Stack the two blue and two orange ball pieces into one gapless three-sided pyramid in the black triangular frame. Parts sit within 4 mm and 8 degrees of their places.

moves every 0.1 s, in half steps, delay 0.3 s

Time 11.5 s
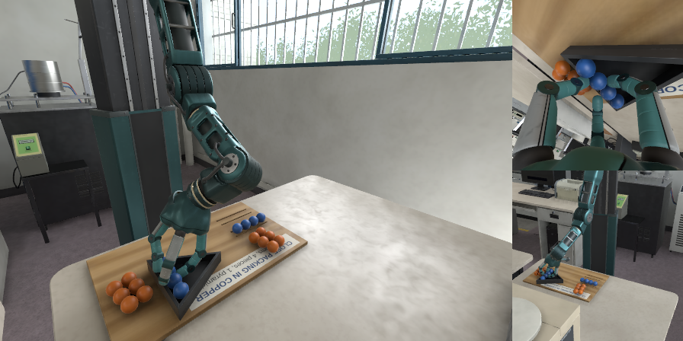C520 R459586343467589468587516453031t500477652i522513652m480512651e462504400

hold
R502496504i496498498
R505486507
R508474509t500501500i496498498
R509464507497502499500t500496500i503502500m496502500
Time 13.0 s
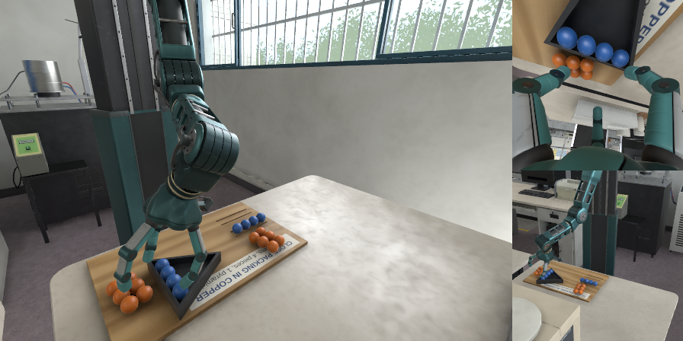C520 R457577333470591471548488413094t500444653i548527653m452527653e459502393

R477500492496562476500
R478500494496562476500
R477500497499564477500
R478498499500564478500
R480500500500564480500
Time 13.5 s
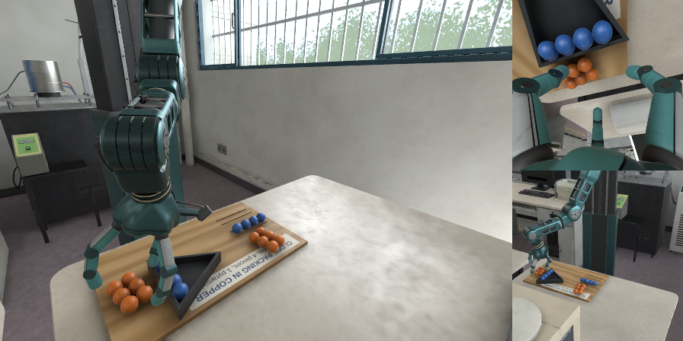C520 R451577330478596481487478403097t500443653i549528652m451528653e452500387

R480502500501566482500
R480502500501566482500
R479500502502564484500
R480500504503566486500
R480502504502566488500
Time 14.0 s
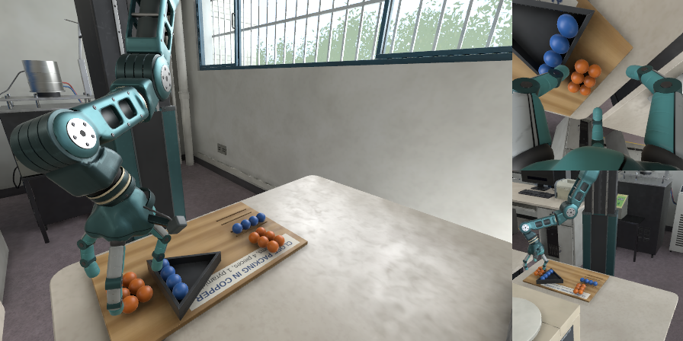C520 R445577330489599492429486431097t500443653i549528652m451528653e443499386

R480504504502566490500
R482506508502564490500
R484506504502556495500
R489508505501544497500
R494506502499522498500
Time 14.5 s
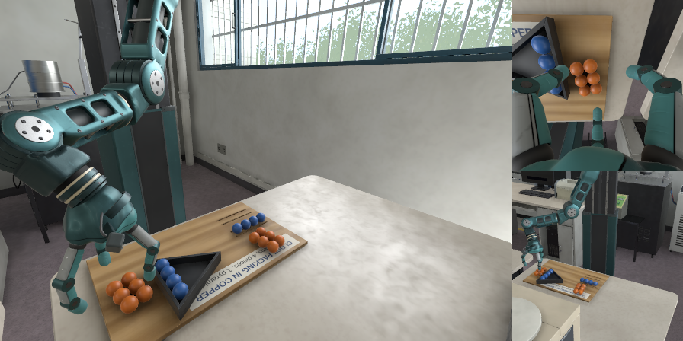C520 R440578331498600499401498487097t500443653i549528652m451528653e437502391

R498502501500506500500
R500500500
hold
R502504499
R502516499
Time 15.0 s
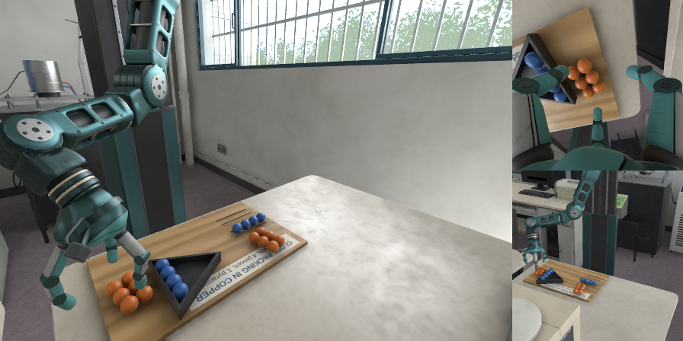C520 R438579332500600500401500513097t500443653i549528652m451528653e436504396

R502530499
R502536499
R502536499
R500528500
R500518500t500503500i497498500m502499500
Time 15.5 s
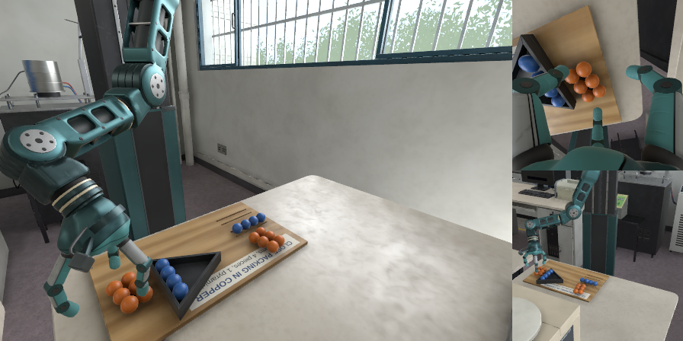C520 R439584332500600500401500513097t500443653i549528652m451528653e436503395

R500510500t500505500i496497500m504498500
R501506502
R500502500t500504500i496497500m504498500
Rt500505500i496497500m504498500
Ri496497500m504498500
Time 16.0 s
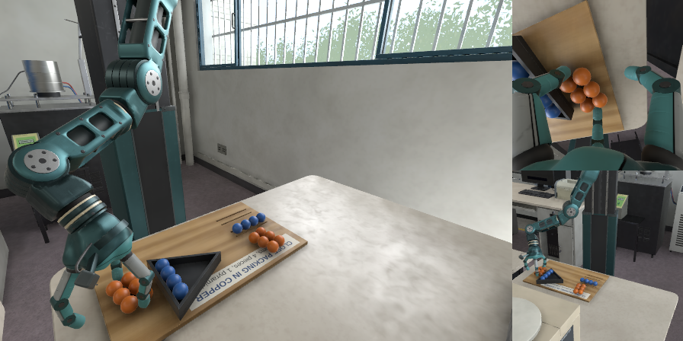C520 R439590332500600500401500513091t500447653i546527652m453527653e435502391

Rt500505500i496497500m504498500
Rt500499500i496498500m500500499
Ri496498500
Ri496498500
Ri496497500
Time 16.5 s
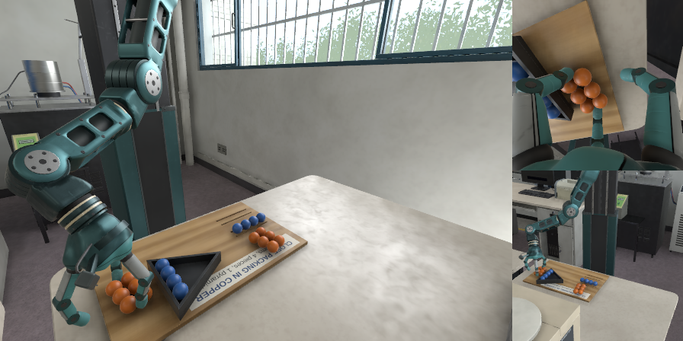C520 R439590332500600500401500513082t500451653i541523652m456526653e435502391

Ri496497500m500500501
Ri496497500
Ri496497500
Ri496497500
Ri496497500
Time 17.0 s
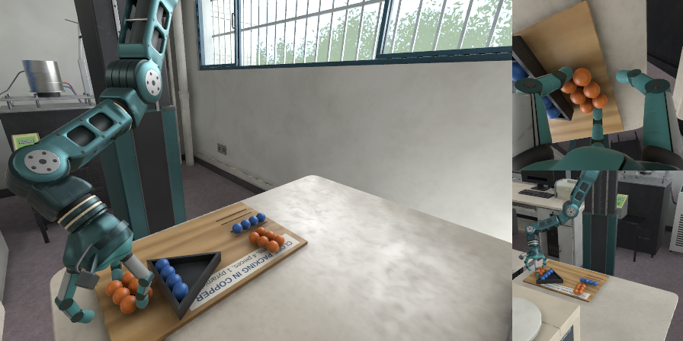C520 R439590332500600500401500513079t500449653i535520653m455526652e435502391

Ri496497500
Ri496497500
Ri496497500
Ri496497500
Ri496497500
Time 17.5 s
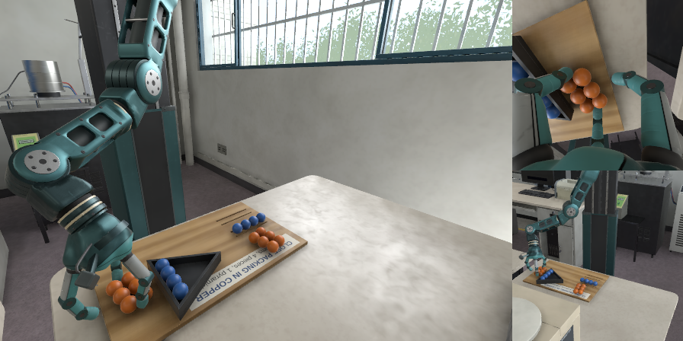C520 R439590332500600500401500513074t500449653i529517653m455526653e435502391

Ri496497500
Ri496497500
Ri496497500
Ri496497500
Ri495497500
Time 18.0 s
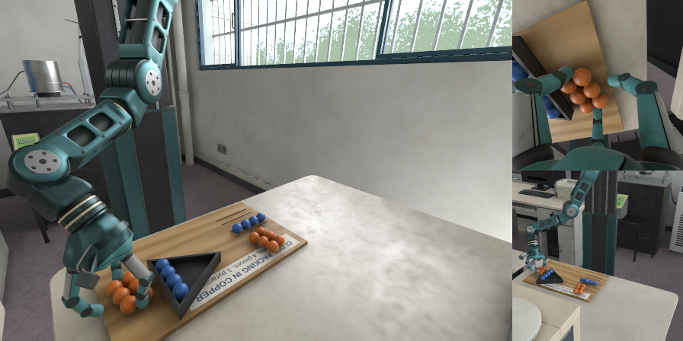C520 R439590332500600500401500513070t500449653i523513653m455526653e435502391

Ri495497500
Ri495497500
Ri495497500
Ri495497500
Ri495497500
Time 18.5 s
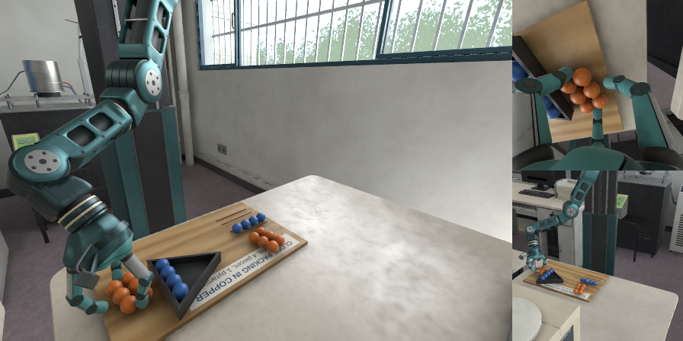C520 R439590332500600500401500513064t500449653i516509653m455526653e435502391

Ri495497500
Ri495497500
Ri495497500
Rt500501500i498499499m501499500
Rt500506499i494496495m507496499
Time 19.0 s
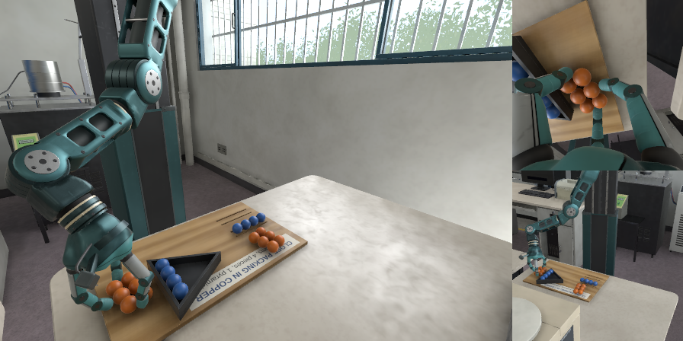C520 R439590332500600500401500513059t500449653i509505653m455526653e435502391

Rt500511498i489494492m513492498
Rt500513498i487493491m515491497
hold
R500496500t500511499
R504478500498500501500
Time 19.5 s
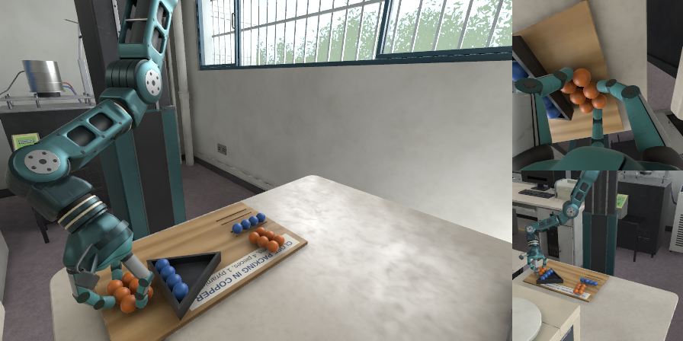C520 R439590332500600500401500513055t500451652i506504652m456525652e435502391

R510462504498502505500
R520456511491504515500
R528456514482508525500
R537458521475510532500
R544462523468512537500
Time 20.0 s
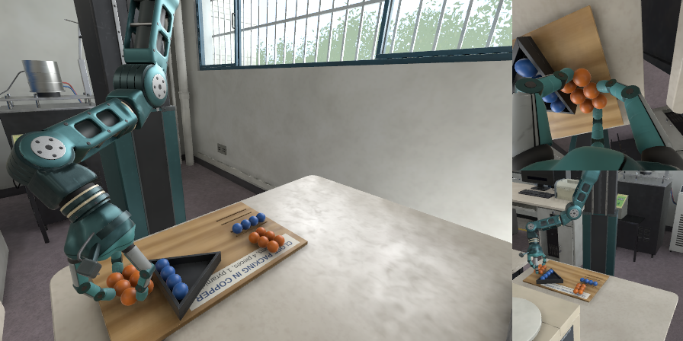C520 R440584332497600498401497514054t500451652i506504652m457525652e437504395

R547468524464510539500i489494493
R545474524462508538500
R543482525463508535500
R540488522463506531500
R539496520466504527500
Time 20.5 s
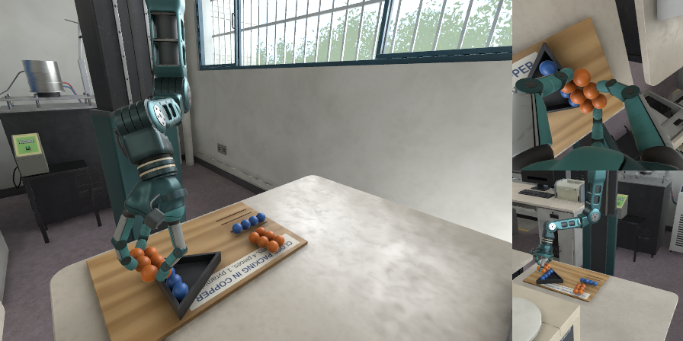C520 R450574338464589473408471528054t500451652i506504652m457525652e445510420

R535504522471504523500
R529514516475502517500
R520518511479502513500
R511512506
R503504501496500502500
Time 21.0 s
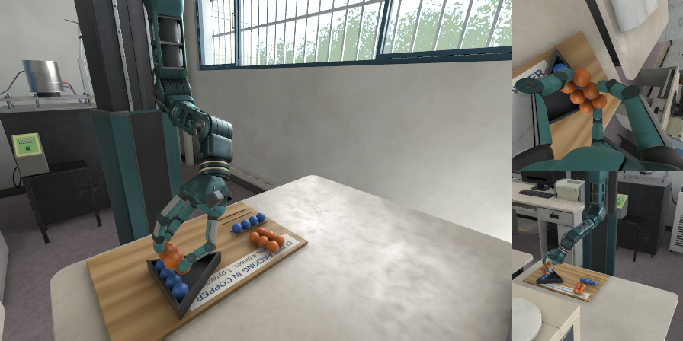C520 R460572343441564451420459543054t500451652i506504652m457525652e442510431

R498500501
hold
R498500501502500499500
R499508498505500496500t500511498i490494494m515493498
R499516498506498493500
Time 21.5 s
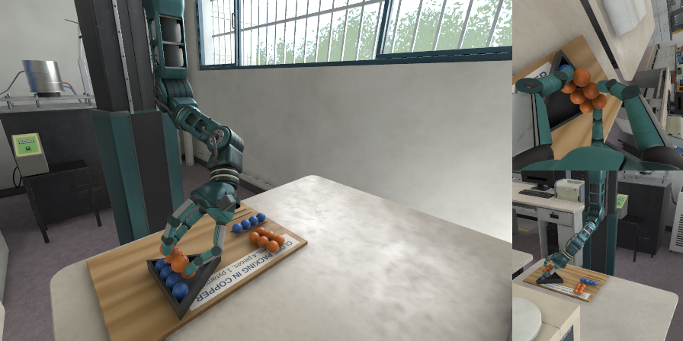C520 R462574344438558446422459547054t500451652i506504652m457525652e443510429

R499520498m515493498
R498522501m515493498
R500516500m515493497
R500512500t500508499i493496496m511495499
Rt500502500i498499499m503499500
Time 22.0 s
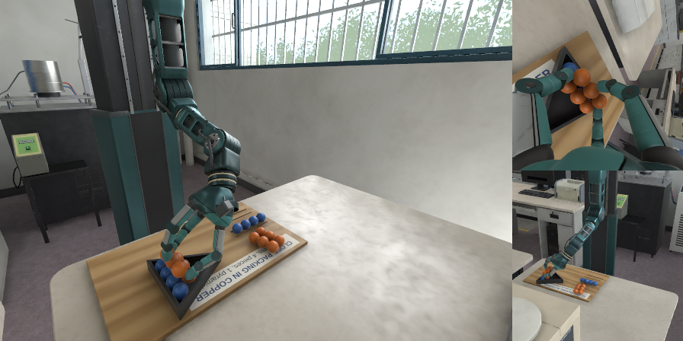C520 R462578344441561448420460545054t500451652i506504652m457525652e443510429

R500502500t500499500i501500500m499500500
Rt500499500i501501500m499501500
R500500500t500498500i502501500m499501500
Rt500498500i502501500m498501500
Rt500494500i507504500m495503500
Rt500489500i517510500m491505500
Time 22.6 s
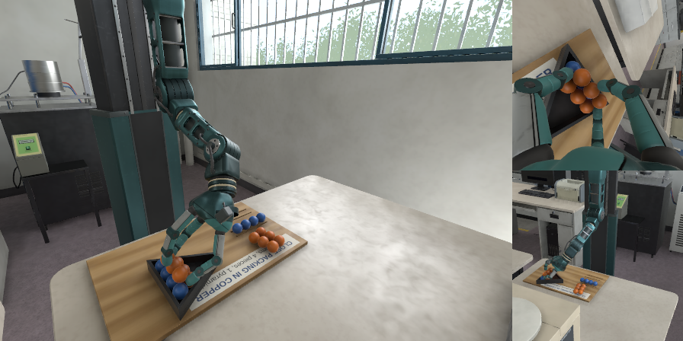C520 R462580344441561448420460545058t500450652i508504652m455526652e444510428

Ri522513500m491505500
Rt500492500i523513500m494503500
Rt500494500i520512501
R502502504t500495500i518510500m495503499
R505496507t500499500
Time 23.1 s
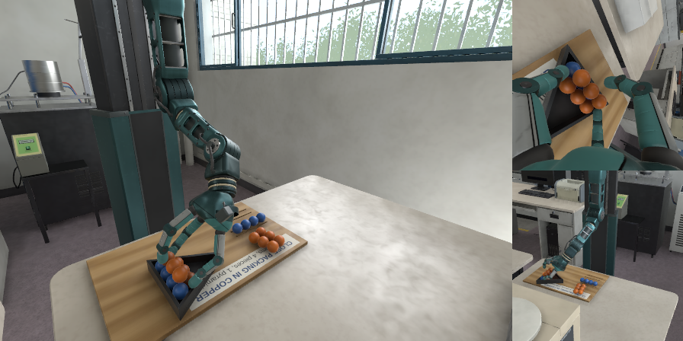C520 R462580344441561447420460545078t500442652i522513652m449529653e444510428

R512488512t500503500m494503500
R519478518t500505500m498501500
R526472521502500499500t500509500i496498500m506496500
R533472527506496498500t500513500m511494500
R544478531511492495500t500510500m511494500
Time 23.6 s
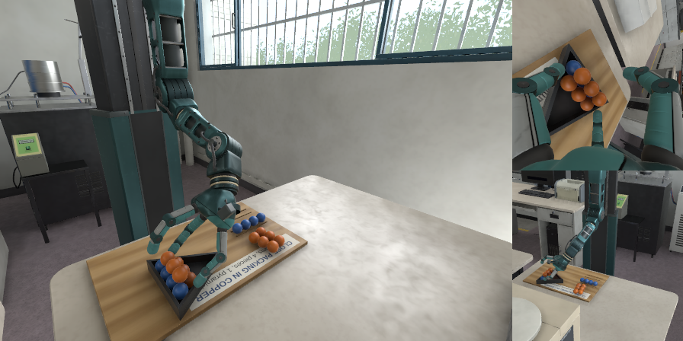C520 R463578345441561448420460545103t500437652i545526652m444532652e443510429

R552486536518486492500t500497500m501499500
R558492540528480488500t500502500i493496500m507496500
R559496542533476486500t500502500i499500500m502499500
R558498540534474483500m504497500
R555500538535474481500t500503500i499499500m504498500
